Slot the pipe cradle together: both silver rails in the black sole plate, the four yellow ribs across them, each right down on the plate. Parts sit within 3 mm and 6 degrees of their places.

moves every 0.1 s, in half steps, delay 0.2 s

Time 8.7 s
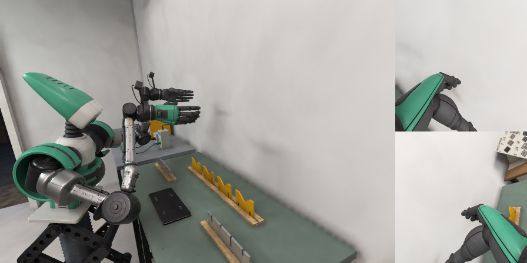C514 R487529470559501581579519442096t515488623i521606624m504606625r487607622l472604602e436593397 L484521548591506460461485409096t515512623i521394624m504394625r487393622l472396602e404585583

hold
R497492501e498510523 L498492499e514506484
R496474500e490518564 L496474500501500498500e530510459
R494456499501500498500e480514592 L494456499e541504435
R496446500e472500599 L496446500e541492424
R498448499e468490598 L498448499e539486421
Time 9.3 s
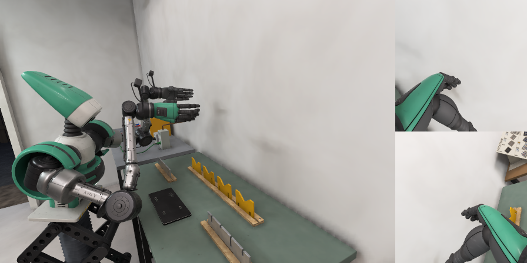C514 R486525470559501581579519442096t515488623i521606624m504606625r487607622l472604602e435595403 L484517548591506459460486409096t515512623i521394624m504394625r487393622l472396602e407586580

R503456499e463486595 L502456501e532486420
R506474501e454492587 L506472501e521492421
R506492501499502502500e459502576 L506492501499498502500e517504429
Re476506548 L504502500e513508453
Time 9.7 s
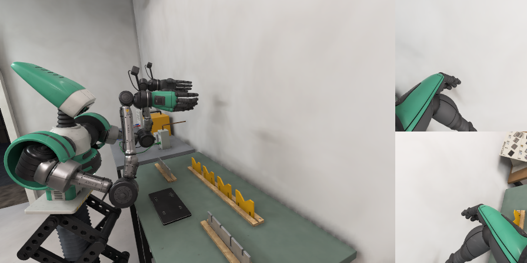C514 R486515470559500581580519442096t515488623i521606624m504606625r487607622l472604602e429593422 L483507548591506459460486409096t515512623i521394624m504394625r487393622l472396602e415583564

hold
R502498501 L503498499500500500500
hold
hold
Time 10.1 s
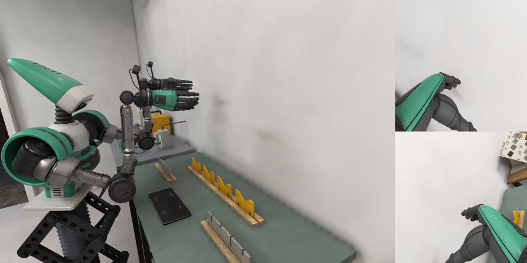C514 R487516470559501581579519442096t515488623i521606624m504606625r487607622l472604602e424594433 L484507548591506460461485409096t515512623i521394624m504394625r487393622l472396602e417584554

B500497503
B499489511
B499477524
B499464536
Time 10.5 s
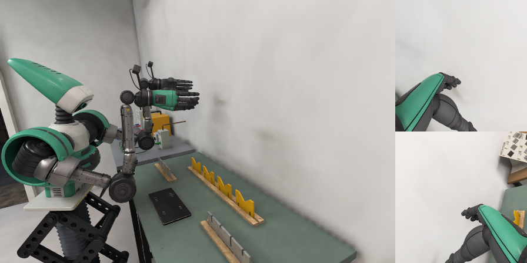C514 R487515471559501581579519442096t515488623i521606624m504606625r487607622l472604602e424593433 L484507548591506460461485409096t515512623i521394624m504394625r487393622l472396602e417584554

B500453547
B500446554
B500441560
B500440561
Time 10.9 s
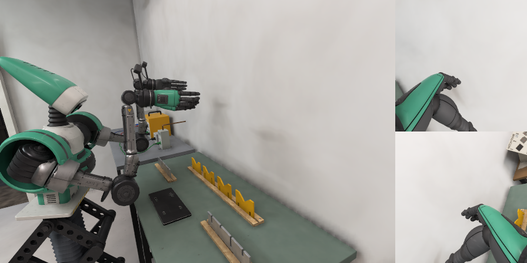C514 R486515470550501587585519451096t515488623i521606624m504606625r487607622l472604602e428593427 L476507547595506470471485405096t515512623i521394624m504394625r487393622l472396602e410584547

B501441560
B501447555
B500454548
B499463538
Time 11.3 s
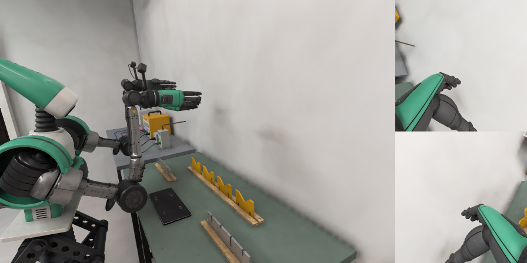C514 R487515469535501594592519466096t515488623i521606624m504606625r487607622l472604602e436593416 L464507542599506486487485402096t515512623i521394624m504394625r487393622l472396602e398584532

B499474526
B499488513
hold
hold
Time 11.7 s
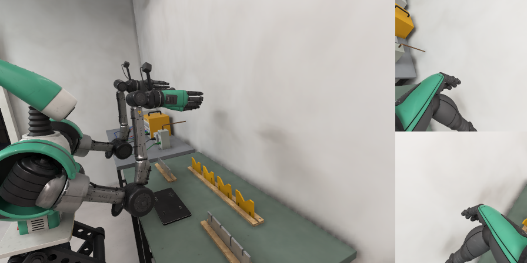C514 R488515468525501597595519475096t515488623i521606624m504606625r487607622l472604602e443593411 L458507539600507496497486401096t515512623i521394624m504394625r487393622l472396602e392584522

hold
hold
hold
hold
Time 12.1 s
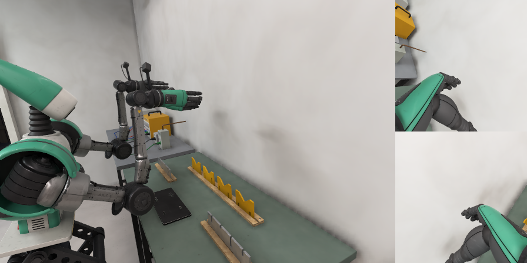C514 R487515470525501597595519475096t515488623i521606624m504606625r487607622l472604602e443593411 L457507541600506496497485401096t515512623i521394624m504394625r487393622l472396602e392584521

hold
hold
hold
hold
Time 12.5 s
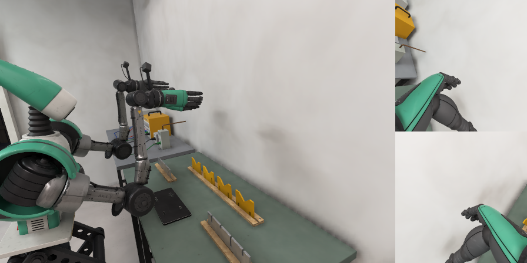C514 R488515469525501597595519475096t515488623i521606624m504606625r487607622l472604602e443593410 L457507539600506496497485401096t515512623i521394624m504394625r487393622l472396602e392584521

R502508492496498498500t500504501i500496501m500496500r500496500l500497502e507504485 L498508499504502502500t500496501i500504501m500504500r500505500l500503502
R506518483491496496500t500510501i500490501m500490500r500490500l500493504e518508466 L497520503506506505500t500490501i500510501m500510500r500510500l500507504
R513534471483492494500t500510501i500488501m500488500r500488500l500491504e532514435 L493538506511512509500t500489501i500512501m500512500r500512500l500509504
R518548462477488492500t500512500i500488500m500488500r500488500l501491504e541516406 L491552509514518513500t500487500i500512500m500512500r500512500l501509504
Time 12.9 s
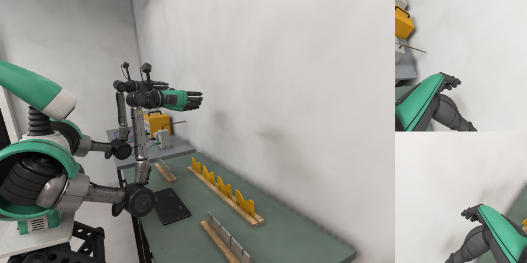C514 R488516468524503597595518475096t515490624i521603625m504604625r488604622l472603603e444594410 L457508540600507495496487401096t515510624i521397625m504396625r488396622l472397603e391584521

R520558452473486492500t500512500i500489500m500488500r500488500l501492503e540516384 L491566511517522516500t500488500i500511500m500512500r500512500l501508503
R522564448469484490500t500512500i500489500m500488500r500488500l500491502e525518388 L489570510518522517500t500488500i500511500m500512500r500512500l500509502
R522564446469484490500t500513500i500489500m500488500r500488500l500487501e508520407 L487572509520522518500t500487500i500511500m500512500r500512500l500513501
R522566448467484489500t500512500i500489500m500488500r500488500l500487500 L488574512519524520500t500488500i500511500m500512500r500512500l500513500
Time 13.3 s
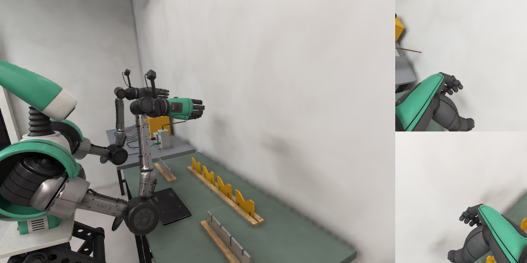C514 R491527460517517597598509481066t515506624i521587626m504588625r488588622l473591608e451597393 L455520541597518484485495401066t515493624i521413626m504412625r488412622l473409608e384592522

R522566448467484489500t500510500i500488500m500488500r500488500l500488500 L488574512519524520500t500490500i500512500m500512500r500512500l500512500
R522566448467484489500t500509500i500488500m500488500r500489500l500489500 L490572513520524518500t500491500i500512500m500512500r500511500l500511500
R522566448469484490500t500509500i500494500m500495500r500495500l500495500 L491572511520524518500t500492500i500506500m500505500r500505500l500506500
R522566448469484490500t500503500i500496500m500496500r500496500l500496500 L491572511520524518500t500497500i500504500m500504500r500504500l500504500
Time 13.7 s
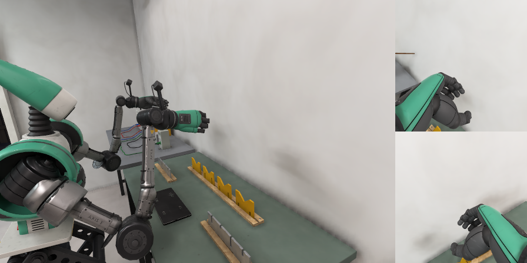C514 R495541450509537592600499491037t515520624i521572626m504572625r488572622l473574609e451601376 L452535543590533472469506405037t515480625i521428626m504428625r488428622l473426609e373600522

R523566449469484490500t500504500 L489574510519524520500m500501500
R523566451467484489500t500503499i500496499m500497499 L491574511519522520500t500496499i500504499m500503499
R523566451468484488500t500502500i500500499m500499500 L491572511520522518500t500498500i500500499m500501500
R521566450467484489500i500501500 L491572511520524518500i500499500
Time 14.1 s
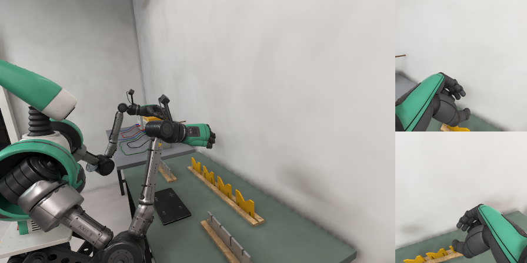C514 R499556439502556583600491504026t515526625i521566626m504567625r488567622l473569609e448604363 L450551545580548463452514413027t515475625i521434626m504433625r488433622l472431609e364605522

R521566450469484490500 L491572511520524518500
R520566452469484490500 L491572509520524518500
R522562453467484489500 L491570509520522518500
R520558452467484489500 L491568509519522520500
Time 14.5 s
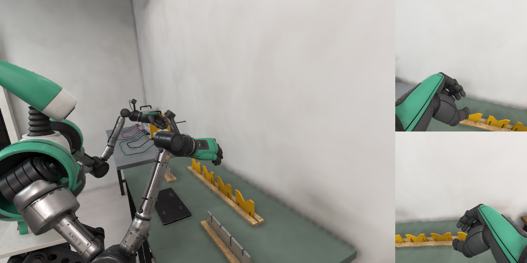C514 R503568430498571571598486516024t515527624i521567625m504566625r488567622l473569609e444604352 L448564547568561460438518423024t515473624i521433625m504434625r488433622l472431609e356608521

R521554450468486488500 L491564509519524520500
R521556450470486488500 L490560508520524518500
R520556452469484490500 L490560508520524518500
R520560452469484490500 L491564509520522518500
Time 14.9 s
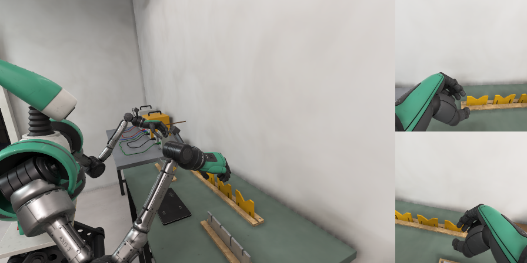C514 R508582418498586551594484531024t515527625i521567625m504566625r488567622l473569609e441603343 L445580549551576459423519439025t515473625i521433625m504434625r488433622l472431609e350608522

R519566454467484489500 L492570507519522520500
R519572454467484489500 L492576507520522518500
R518576456469486490500 L492580507518522517500
R517574459474488490500 L492578507517520516500
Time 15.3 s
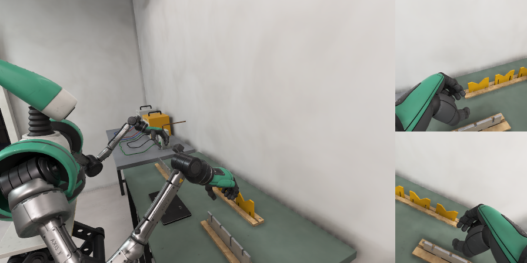C514 R512595407499595531588486545024t515527625i521567625m504566625r488567622l473569609e438600336 L443594551534587464412516455025t515473625i521433625m504434625r488433622l472431609e346606524

R512560468479490493500 L493562506512516512500
R507540479486494496500 L496542505507510508500
R504518491495496497500 L499520502505504504500
hold
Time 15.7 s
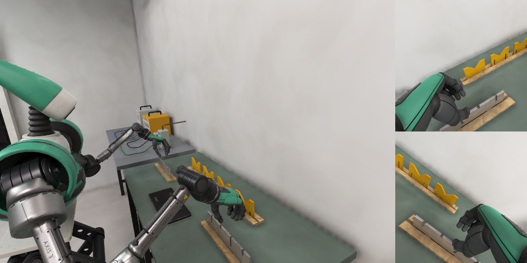C514 R515609399503599515583489555024t515527625i521567625m504566625r488567622l473569609e434600331 L441609552521593469406511468025t515473625i521433625m504434625r488433622l472431609e343606524

R500500500
hold
L498500499
hold
hold
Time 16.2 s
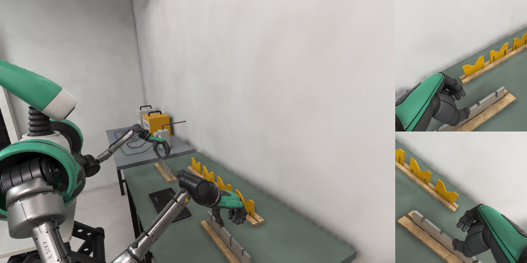C514 R515611399504599514582489556024t515527625i521567625m504566625r488567622l473569609e434600330 L441611552519594471405510469025t515473625i521433625m504434625r488433622l472431609e343606524

R498506499 L501506498
R496516500 L501518498
R495532502 L499534497499500497500
R495542502 L499544497
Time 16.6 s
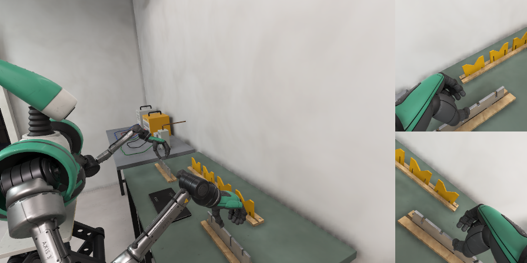C514 R515612399503599514582490556024t515527625i521567625m504566625r488567622l473569609e433600330 L441612552519594471405510469025t515473625i521433625m504434625r488433622l472431609e343606524

R497546501 L499548497
R498542499t500503500i500497500m500497500r500497500l500497500 L501546498t500497500i500503500m500503500r500503500l500503500
R500532500t500505500i500495500m500495500r500495500l500495500 L500538500t500495500i500505500m500505500r500505500l500505500
R500524500t500505500i500495500m500495500r500495500l500495500 L500526500t500495500i500505500m500505500r500505500l500505500
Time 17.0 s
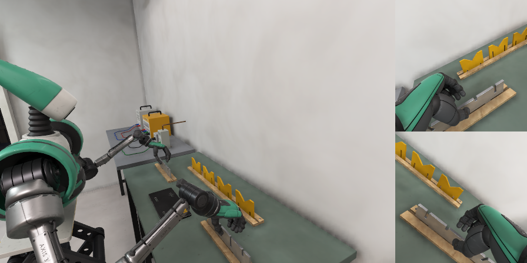C514 R514620399503599514582489556024t515527625i521567625m504566625r488567622l473569609e430602330 L440620551521593470406511469024t515473625i521433625m504434625r488434622l472431609e341609520

R500512500t500505500i500494500m500495500r500495500l500495500 L500514500t500495500i500506500m500505500r500505500l500505500
R500506500t500505500i500494500m500495500r500495500l500495500 L500508500t500495500i500506500m500505500r500505500l500505500
Rt500505500i500494500m500494500r500495500l500495500 Lt500495500i500506500m500505500r500505500l500505500
Rt500505500i500494500m500494500r500494500l500495500 Lt499500500i500506500m500506500r500505500l500505500
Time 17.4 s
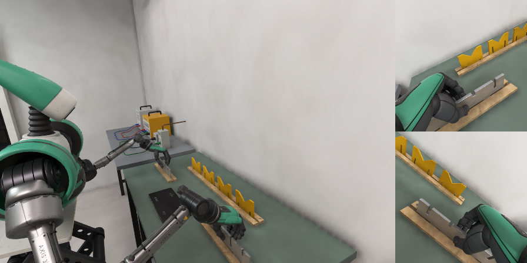C514 R514624399503599514582489556011t515533625i521560626m504560626r488560622l472562609e428604330 L441625551521593470406511469012t515467625i521440626m504440626r488440622l472438609e340611519

Rt500501500i500494500m500494500r500494500l500495500 Li500506500m500506500r500505500l500505500
Rt500504499i500497499m500499500r500493500l500493500 Lt500499499i500502499m500503499r500506500l500505500
Rt501512496i499494497m500499498 Lt501489497i500503498r500505500l500505500
Rt502520492i499491495m500498497 Lt502481494i499506497m500501498
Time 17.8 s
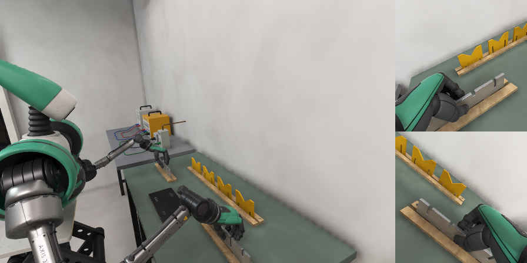C514 R514624399504599514582489556003t515536625i521555627m504553626r488553622l472556609e428604330 L440625551521593470406511469005t515466625i521446626m504447626r488446622l472444609e340611518

Rt502521491i499490495m500496497r501497498 Lt502478492i499510496m500503498
Rt502520492i499488495r501495498l500499500 Lt502481493i499512496r501504498
Rt501519493 Li499513495m500505498l500501500
Rr501496498
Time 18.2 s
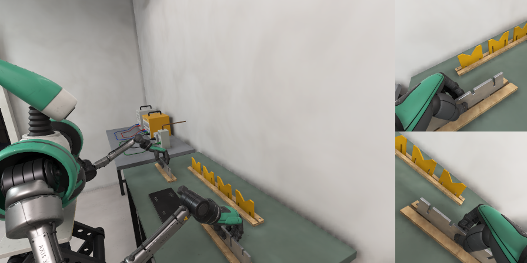C514 R514624399503599514582490556001t516539624i521555625m504554624r488551622l472551609e428604330 L441626551521593470406511469001t516462624i521445626m504447625r487449622l472448609e340611518

R500494500r501495498 L500494500
R500488500 L500490500r500503499
R500480500 L500482500
R498474499 L500474500
R498474499 L497474501
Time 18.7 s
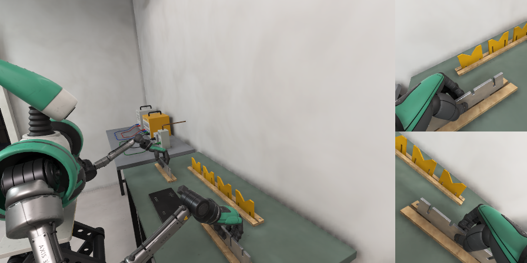C514 R514624399503599513582490556001t515538624i520555625m504553624r488551622l472551609e429604330 L441625551520593470405511469001t516462624i520445626m504447625r488450622l472449609e340611519

R498478499 L497480501
R499486497 L497484501
Rm501497499r500498499
hold
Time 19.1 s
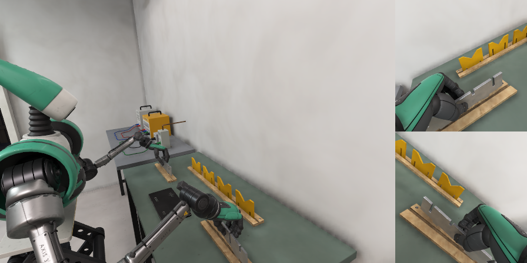C514 R514620399503599514582489556001t516538624i520555626m504553624r488549622l472551609e430603330 L441622551521593470406511469001t515462624i520445626m504448625r487451622l472449609e340610520

hold
R498494499
hold
L496496498
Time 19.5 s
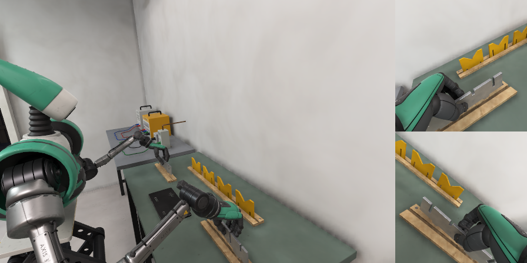C514 R514620399503599514582490556001t516538624i520555625m505553625r487549622l472551609e430602330 L441621552521593470406511469001t515462624i520445626m504448625r487451622l472449609e341609520

hold
Lt501482493r501503499
Rt500519492m500498499 L498494499
hold
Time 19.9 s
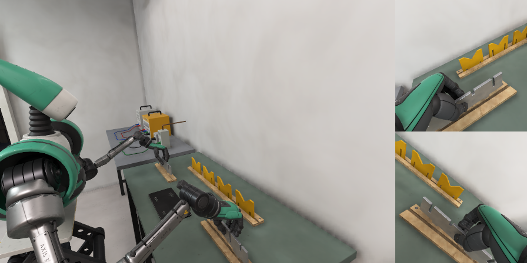C514 R514620399503599514582490556001t516538624i520555625m505553625r487549622l472551609e430602330 L441621551521593470406511469001t515462624i520445626m504448625r487451622l472449609e340609520

R498496499
L499494497
R496492500500496500500 L501492487
R494488504500488500500 L507490470500502500500e505508489
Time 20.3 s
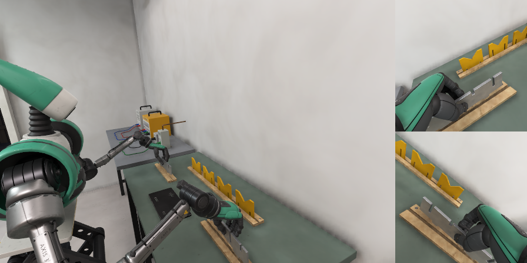C514 R514620399503599514582490556001t516538624i520555626m505553625r487549622l472551609e430602330 L441621551521593470406511469001t515462624i520445626m504448625r488451622l472449609e340609520

R490480507500478500500 L515488443
R490476508498470499500 L522482418
R487474509500464500500 L526482400
R486474511500462500500r501497498 L530482393501502498500
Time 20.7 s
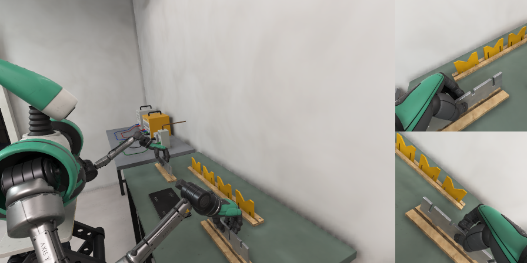C514 R513618400502599514576490564001t516538624i520555626m505553625r487549622l472551609e431601330 L443620544520593470405511470001t515462624i520445626m504448625r488451622l472449609e341611518

R485474513500460500500 L531486389
R485474513500460500500 L530486391
R483476512500460500500 L530490391499502497500
R483476512500460500500 L532492392e530522468
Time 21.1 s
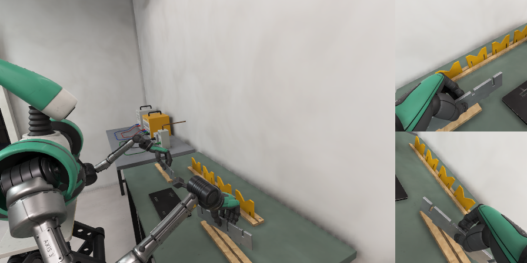C514 R510614403498599513556490582001t516538624i520555626m505553625r488549622l472551609e435598330 L449617522521593470405512471001t515462624i520445626m504448625r488451622l472449609e343614514

R485478513499460502500 L532494392
R485480513499460502500t499519492m500498500 L532494392
R485482513500460500500 L530500393501502498500
R484482515500460500500 L530502393
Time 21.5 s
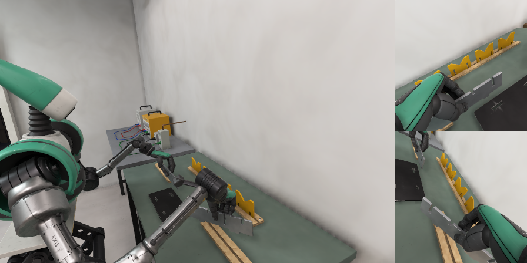C514 R507610405494599512531491594001t516538624i520555626m505553625r488549622l472551609e440596333 L456616500521593470405512471001t515462624i520445626m504448625r488451622l472449609e349618508

R484484515500460500500 L529508394499502497500
R483486514500460500500 L528514401
R483488512500460500500 L523520422t500482493
R484488515500460500500 L513520447
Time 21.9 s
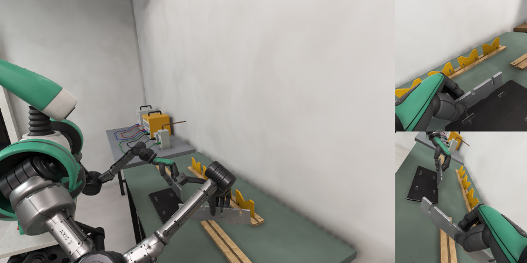C514 R505607408491599510504491599001t515538624i520555626m504553625r488549622l472551609e445594338 L462618479522593470405514472001t515462624i520445626m504448625r488451622l472449609e356621501

R484488515498460499500 L505516474
R484490515498460499500 L501510489
R484490515497460501500e525480527 L498504499
R484492515499460502500e526470516
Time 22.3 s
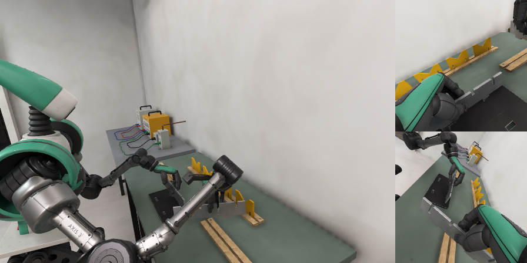C514 R502606411489599506476491597001t515538624i520555626m504553625r488549622l472551609e450592344 L465622469522593470405514473001t515462624i520445626m504448625r488451622l472449609e359623495

R485494513500462500500e524466511
R486494511500464500500e519470511
R490494508500474500500e516476509
R491496505500484500500e510484507
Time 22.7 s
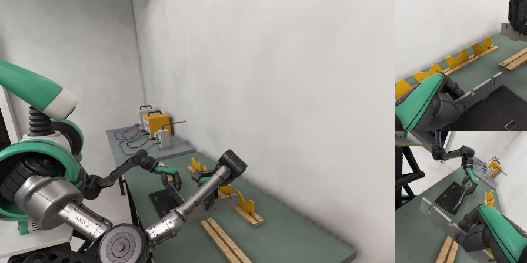C514 R499606414488599503450491586001t515538624i520555626m504553625r488549622l472551609e455587348 L465623469522593470405514473001t515462624i520445626m504448625r488451622l472449609e358623494

R495496502500492500500e504492502
hold
hold
hold
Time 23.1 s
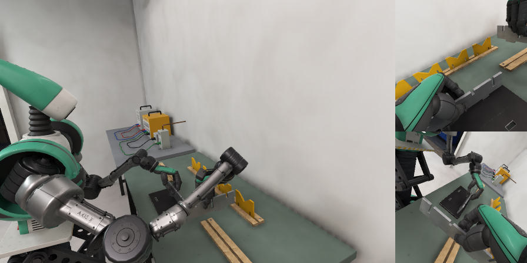C514 R498606415487599501441491580001t515538624i520555626m504553625r488549622l472551609e457584350 L465623469522593470405514473001t515462624i520445626m504448625r488451622l472449609e358623494

hold
hold
R498494499
R496494498
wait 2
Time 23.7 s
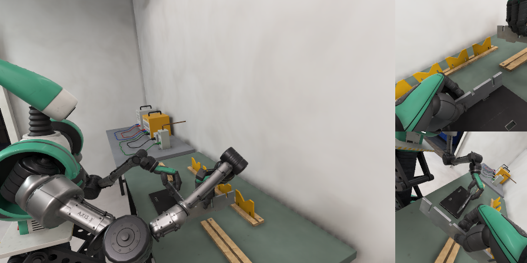C514 R498606415487599501441491580001t515538624i520555626m504553625r488549622l472551609e458584350 L465623469522593470405514473001t515462624i520445626m504448625r488451622l472449609e358623494

hold
L498496499503500499500
hold
L498500499
L498504499501500498500
R497494501 L498508499
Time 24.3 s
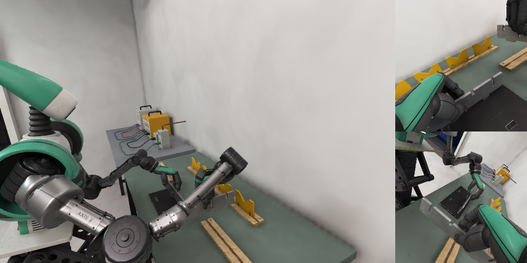C514 R497606414487599501441491581001t515538624i520555626m504553625r488549622l472551609e457584349 L465623469522593471405514473001t515462624i520445626m504448625r488451622l472449609e358623494

L498510499
L497508501
L497504501
L497500501t500483494m501505497
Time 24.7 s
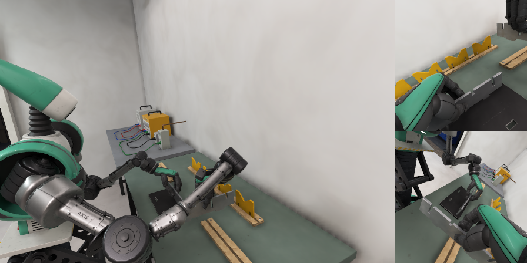C514 R497606415487599501441491581001t515538624i520555626m504553625r488549622l472551609e458584350 L465625469523593471405515473001t515462624i520445626m504448625r488451622l472449609e357623494

hold
hold
R494496504500494500500 L498500499t500491497i500506498m500502499r500501499
R488496512500488500500e505492504 Lt500499500i500499500m499500500r500499500
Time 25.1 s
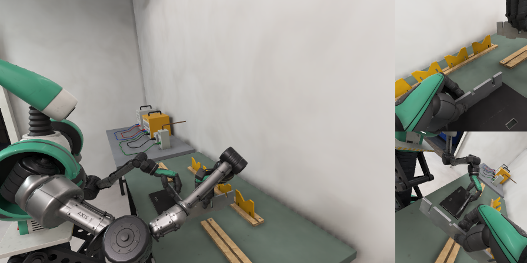C514 R497605415487599501441491581001t515538624i520555626m504553625r488549622l472551609e458584350 L465626469523593471405515473001t515463624i520445626m504448624r488451622l472449609e356623494

R477494522500480500500e509486509 L498498499t500501500m500499500l500499500
R466494531500472500500e511482514 Lt500501500i500499500m500498500r500498500l500498500
R460494539501464498500e515478520 L500490500t500502500i500498500m500498500r500498500l500497500
R457496542500460500500e517474525 L499482502t500503500i500497500m500497500r500497500l500496500
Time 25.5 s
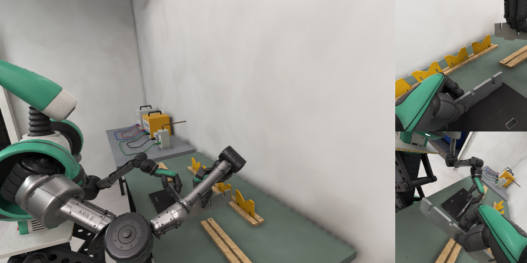C514 R495606417487599500436491576001t515538624i520555626m504553625r488549622l472551609e459582351 L465626469523593471405515473004t515464625i520444626m503447625r488450622l472449609e357624494

R457496542500460500500e517476530 L501466507502500501500t500508499i500491499m500490500r501492499l499489500
R455496541500460500500e515478534 L503454517504500502500i500491499m500489500r500488500l500487500
R457496542500460500500e514480537 L512446536509500504500t500505500r500490500
R457496542500460500500e514480542 L518446557512498508500i501498500r499491500l501493500
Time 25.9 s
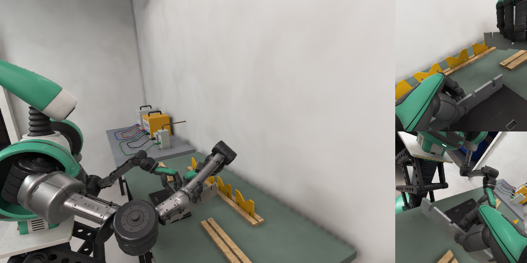C514 R487606424488599497418492556001t515538624i520555626m504553625r488549622l472551609e462578355 L465623469523593472405515473012t515468624i520440626m504442625r488446622l472443609e358623495

R457494542500460500500e511480543 L527450576517498510500
R457494542500460500500e510478544 L530458589521498512500
R455494541500460500500e510476546 L533464596524498511500
R455496541500462500500e509476548 L533470601523496513500
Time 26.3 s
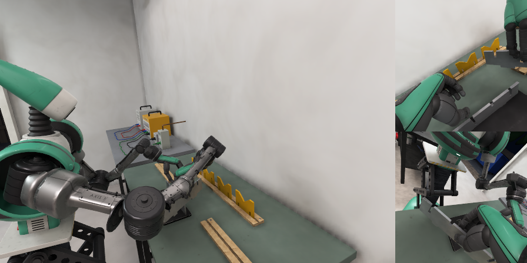C514 R478606433489599493405492531001t515538624i520555626m504553625r488549622l472551609e464574363 L469613480519596479404513473024t515473624i521434625m504434625r487434621l472432609e369618500

R455496541500462500500e506474549 L535476602523496513500
R457496542500460500500e504472553 L535482602525496514500
R457496542500460500500e501472555 L535490602525498512500
R455496541501460498500e499472555 L535494602525498512500
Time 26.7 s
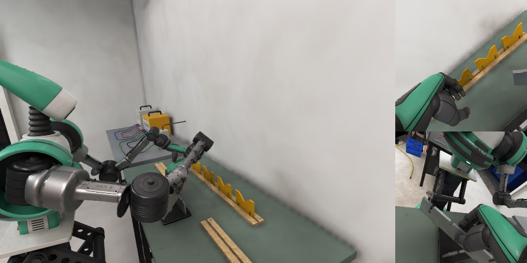C514 R470606441492599491400492505001t515538624i520555626m504553625r488549622l472551609e466569373 L476607500510599495404508473024t515473624i521434625m504434625r487433621l472431609e378609509

R455496541501460498500e496466556 L534498604525496512500
R456500539500460500500e495462559 L533502601525496512500
R457504540500460500500e489460561 L533508596524496511500
R456508539500462500500e486462564 L531512587522498510500
